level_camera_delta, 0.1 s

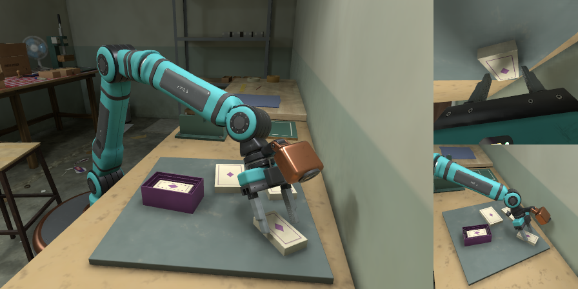R 131 370 481, 26 79 -55, 90 0 43, 65. Camera 421, 0 37 93, 100 0 0

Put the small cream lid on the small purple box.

R500500500500500500497
